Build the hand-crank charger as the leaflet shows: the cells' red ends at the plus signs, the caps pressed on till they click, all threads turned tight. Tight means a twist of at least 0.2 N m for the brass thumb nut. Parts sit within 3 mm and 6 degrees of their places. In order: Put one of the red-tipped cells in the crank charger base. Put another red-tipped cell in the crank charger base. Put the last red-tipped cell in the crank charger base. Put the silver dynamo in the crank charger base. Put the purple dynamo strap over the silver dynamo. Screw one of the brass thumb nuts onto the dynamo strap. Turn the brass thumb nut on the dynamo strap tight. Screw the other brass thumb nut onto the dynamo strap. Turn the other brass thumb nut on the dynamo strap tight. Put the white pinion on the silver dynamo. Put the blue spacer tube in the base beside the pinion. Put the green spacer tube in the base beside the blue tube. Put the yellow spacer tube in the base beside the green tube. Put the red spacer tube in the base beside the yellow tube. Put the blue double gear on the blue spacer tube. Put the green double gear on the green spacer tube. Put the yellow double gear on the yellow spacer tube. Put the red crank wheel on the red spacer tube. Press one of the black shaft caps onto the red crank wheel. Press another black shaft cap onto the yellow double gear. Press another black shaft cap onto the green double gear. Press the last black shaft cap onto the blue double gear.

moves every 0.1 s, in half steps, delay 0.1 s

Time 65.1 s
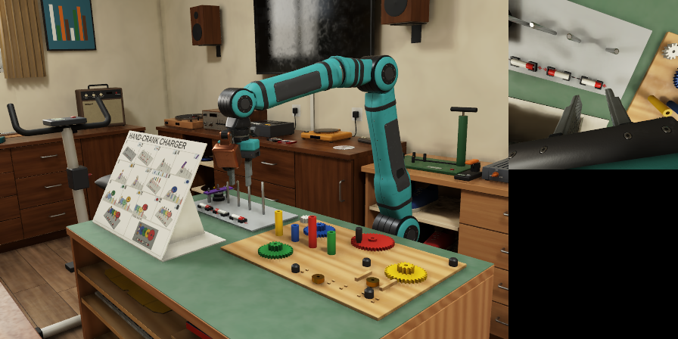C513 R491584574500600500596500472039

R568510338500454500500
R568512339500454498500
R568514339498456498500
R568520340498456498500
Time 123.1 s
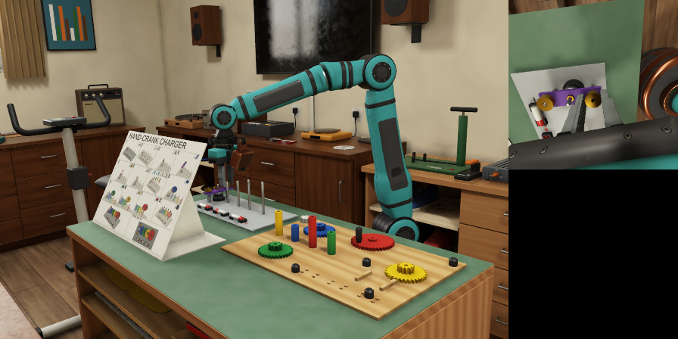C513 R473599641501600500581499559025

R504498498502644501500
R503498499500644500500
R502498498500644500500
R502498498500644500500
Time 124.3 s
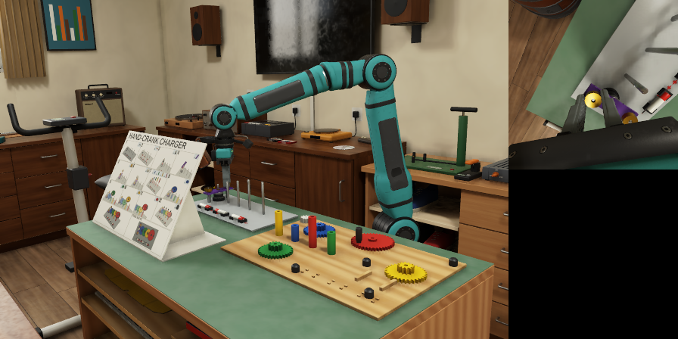C513 R473599640501600500477500403025

R502496500502644501500
R502498499503644501500
R502498499503644500500
R501496499501642499500
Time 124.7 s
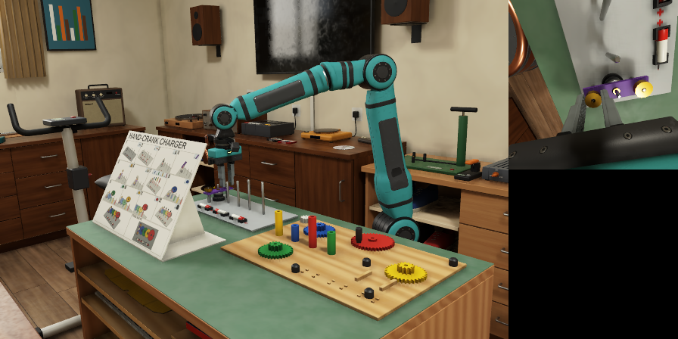C513 R473599640500600500413500450025

R503496499501642498500
R503496499503642499500
R502496498502644500500
R502498500502642500500
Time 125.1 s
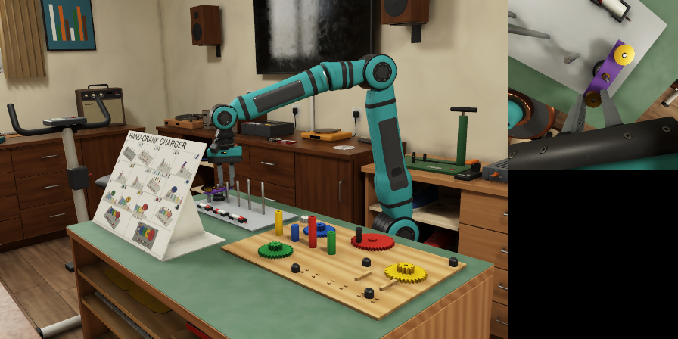C513 R473599640500600501404500528025

R502498499500642500500
R502498499500610500500
R503496500500568500500
hold
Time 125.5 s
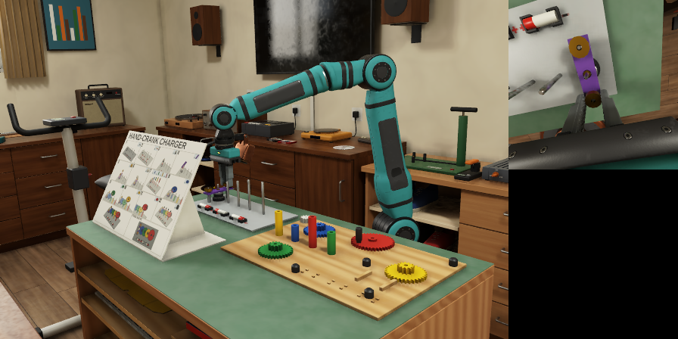C513 R473599640501600500441500581025

R503496500
hold
hold
R503498499500500500510
R503498499500500500509
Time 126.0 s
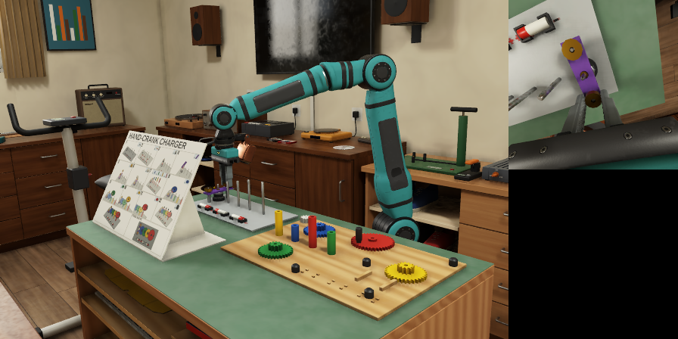C513 R473599640501600500444500583025

hold
hold
R503496499500486500500
R503496499500446500500
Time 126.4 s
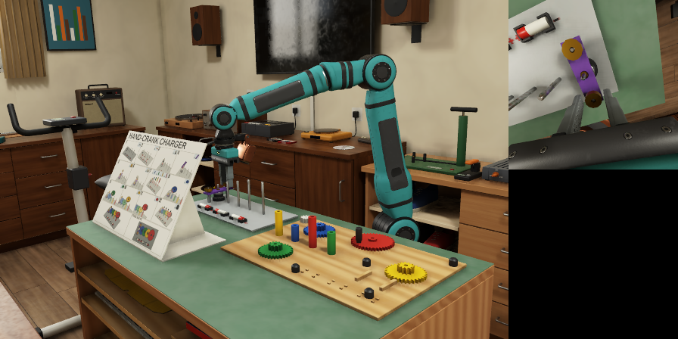C513 R473599640501600500443500582034

R503496499500402500500
R503498500500372500500
R503498500499362501500
R502498499498358501500
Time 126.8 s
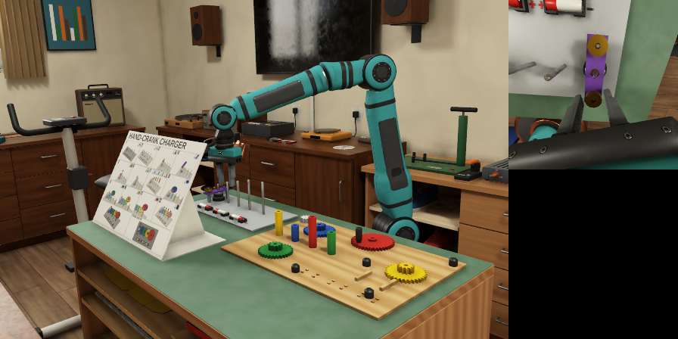C513 R473599640501600500406501535034

R502496499498358501500
R502496500500358500500
R502498500500358500500
R502498500500358500500
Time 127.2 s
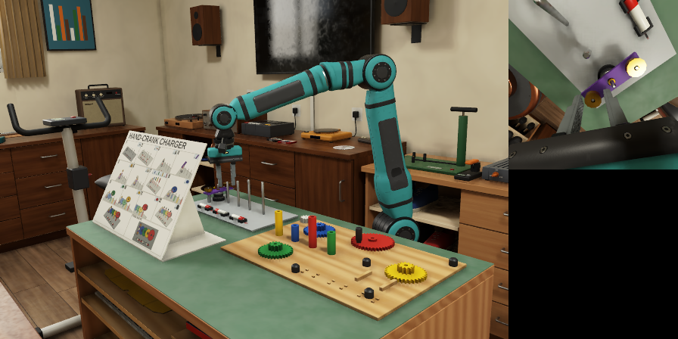C513 R473599640501600500410501457034

R503498499498356499500
R503496500498356499500
R504496499497356500500
R503498501498358501500
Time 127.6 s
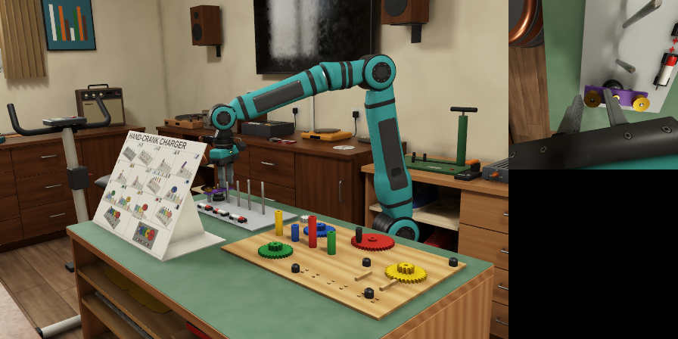C513 R473599640501600500470501405034

R504498501498358501500
R502498500498358500500
R502496500498358500500
R503496499498358499500
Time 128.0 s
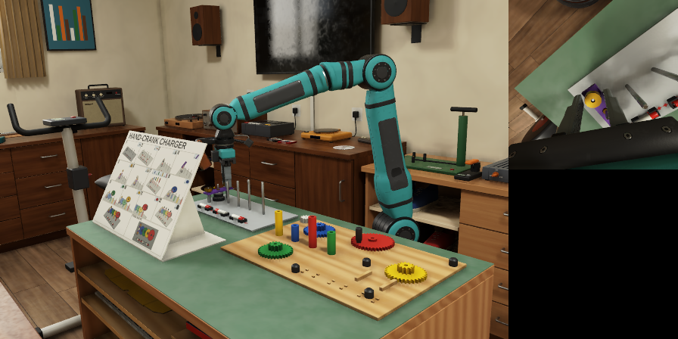C513 R473599640501600500548500412034

R503498499500358500500
R503498500499358502500
R503498500498358501500
R503496501497358499500
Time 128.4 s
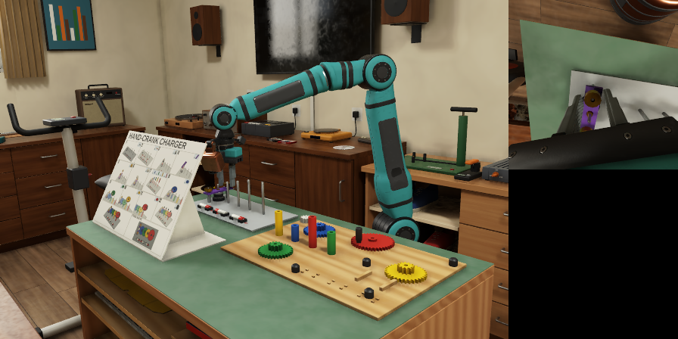C513 R473599640500600500597500474034

R502496499499356498500
R502498500500356500500
R502498498500356500500
R503498499498358499500
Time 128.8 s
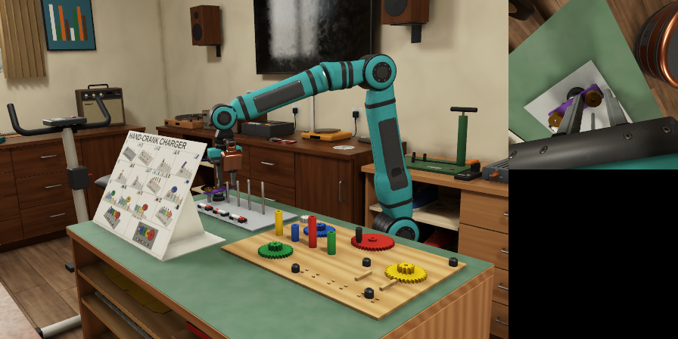C513 R473599640500600500585499552034

R503496499498358499500
R501498501499364499466
R503498500500398500500
R502498499500442500500
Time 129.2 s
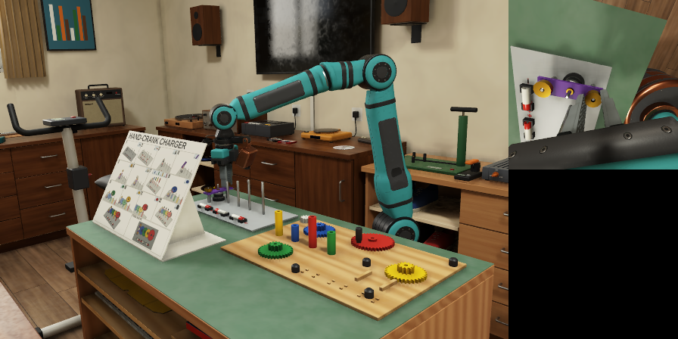C513 R473599640501600500526500597024

hold
R502498500500500500500
R502498500500540500500
R502498500500584502500
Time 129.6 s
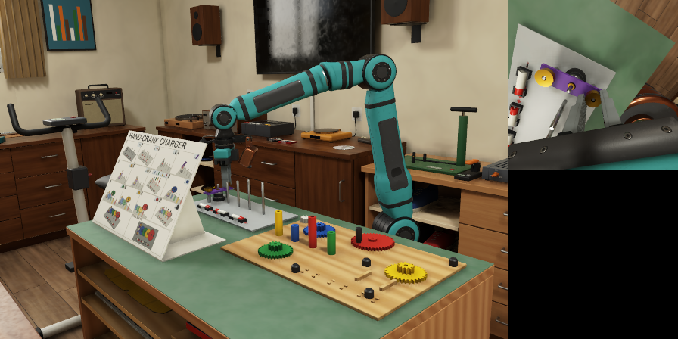C513 R473599640501600500521500598023

R502498500502620502500
R502498499503636501500
R502498499503642501500
R502498499501642502500
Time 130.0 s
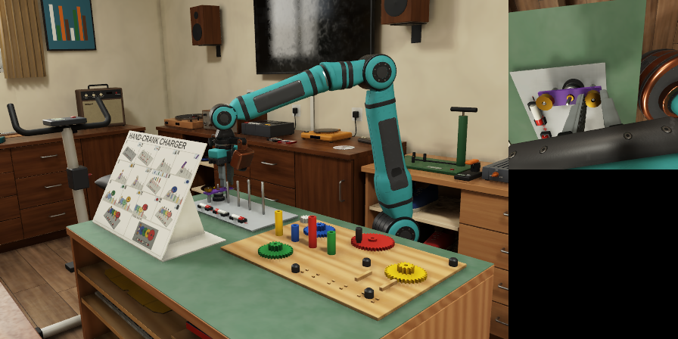C513 R473599640501600500580499560023

R503498500502642501500
R503498499502642501500
R502498499502642500500
R502498500500644500500
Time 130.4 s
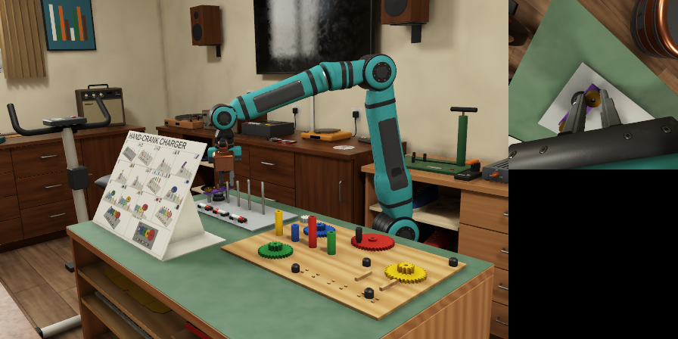C513 R473599640501600500599499484023

R502498500500644502500
R502498499501644502500
R502498499501642502500
R503498500501642501500
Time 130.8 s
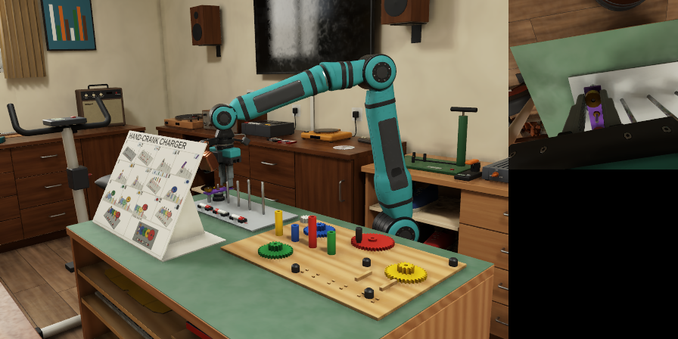C513 R473599640501600500556499417023

R503498499502642501500
R503498499502642501500
R502498498502642500500
R502498498502642500500
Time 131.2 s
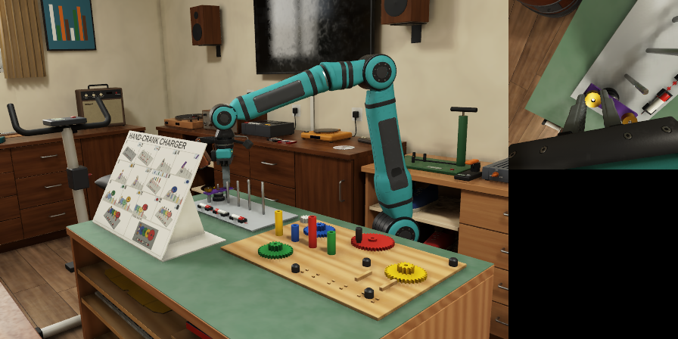C513 R473599640501600499479500402023

R502498500502642500500
R504498498502644499500
R502498499502644499500
R501498499503644500500
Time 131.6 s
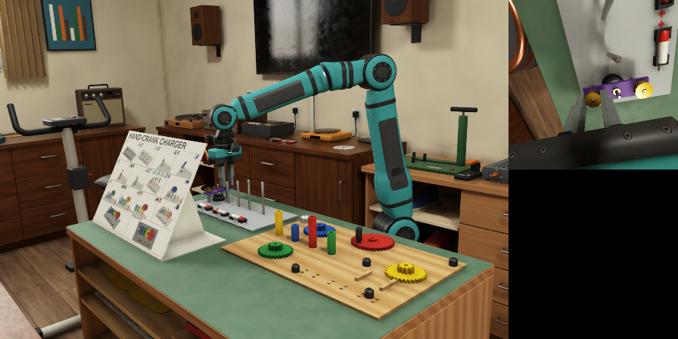C513 R473599640500600499415500448023

R503498499503642499500
R503498499503642499500
R502498498500642498500
R502498498500642500500
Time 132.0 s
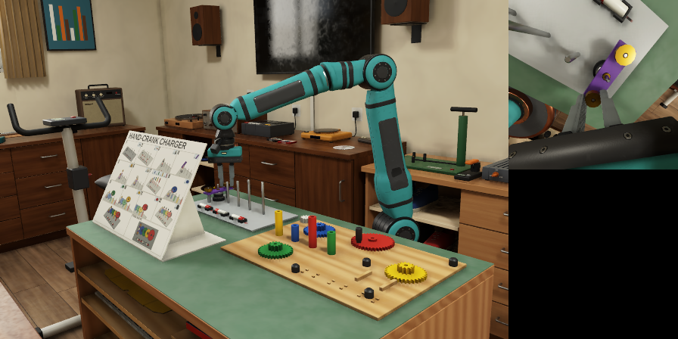C513 R473599640500600500403500526023

R501498498502642499500
R502498499502614499500
R502498499500572500500
hold
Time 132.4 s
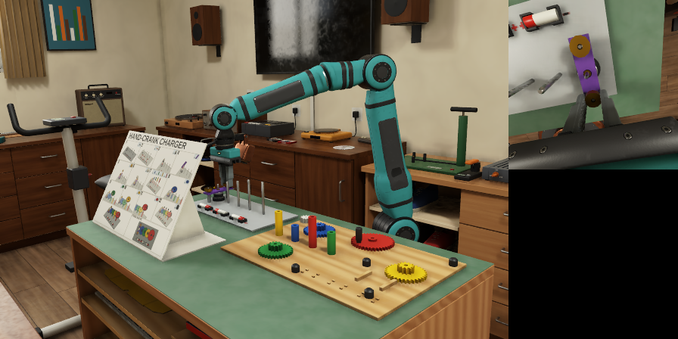C513 R473599640501600501441500581023

hold
hold
hold
R501498498500498500510
hold
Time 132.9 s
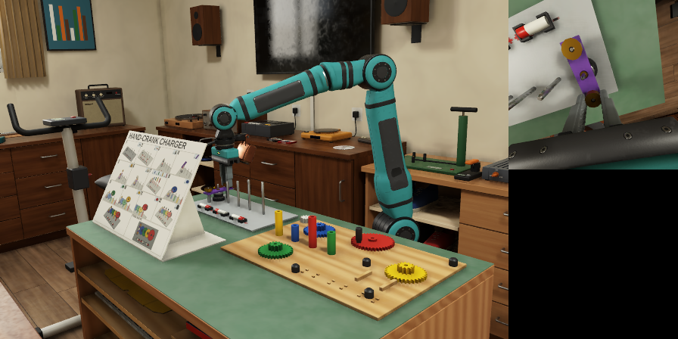C513 R473599640501600501444500583023

hold
R503496499
R504496501499490502500
R503496499500452500500
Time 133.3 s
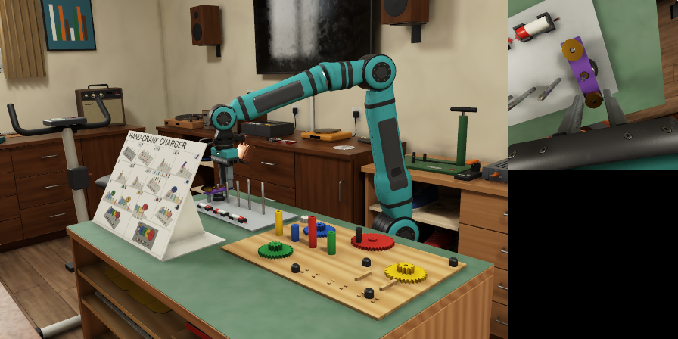C513 R473599640501600501444500583033

R503496499498408499500
R503498500498374499500
R503498500497362500500
R503498501498358501500
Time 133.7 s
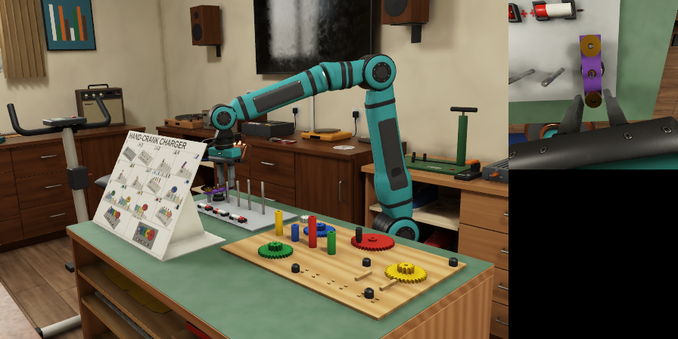C513 R473599640501600500416501554033

R502496499498358501500
R502496500500358500500
R502496498500358500500
R502498499500358502500
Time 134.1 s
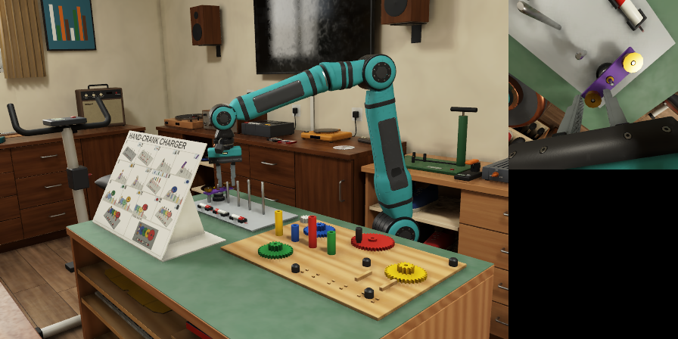C513 R473599640501600500405501468033

R503498499497356501500
R504498501497356500500
R503498500500358500500
R503498501500358500500
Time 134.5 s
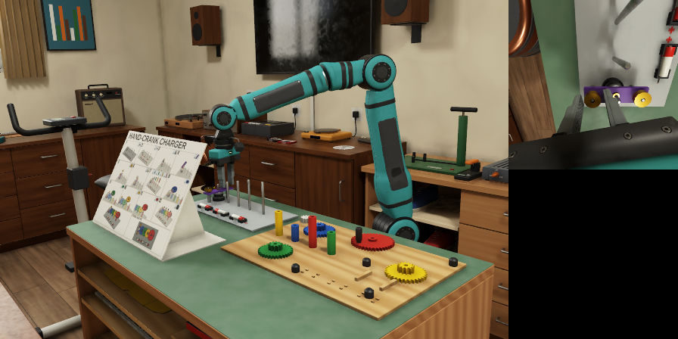C513 R473599640501600500459500409033

R502496499498358501500
R502496500498358500500
R502496500498358500500
R502498501498358499500
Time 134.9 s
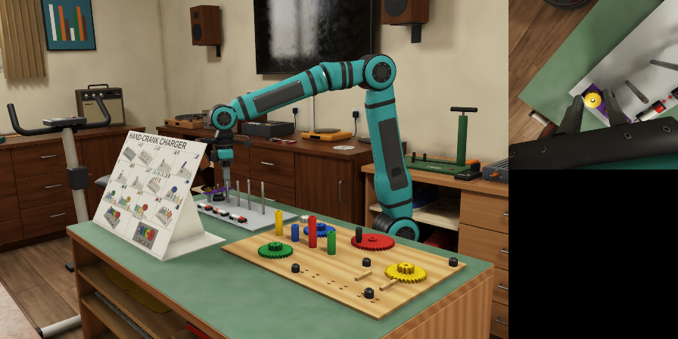C513 R473599640501600500537500407033

R503498499498356499500
R503498500498356499500
R503496500500358500500
R503496501498358501500
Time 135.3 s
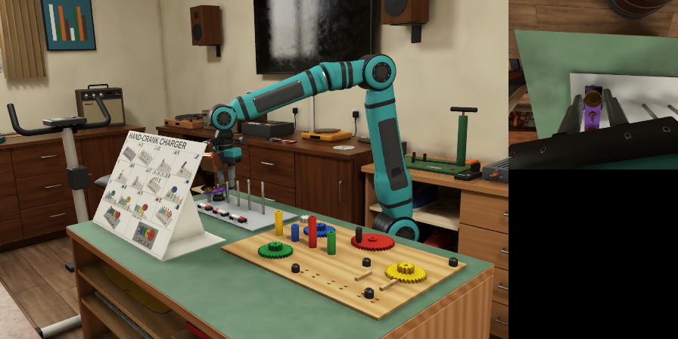C513 R473599640501600500593499463033

R502496499498358501500
R502498500498358500500
R502498498500358500500
R503498499500358500500
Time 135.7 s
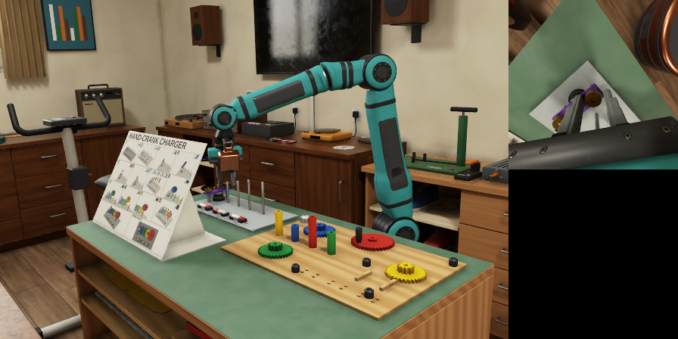C513 R473599640500600500591500541033

R503498499500356500500
R503498500499360499467
R503498500499394498500
R502496499500438500500
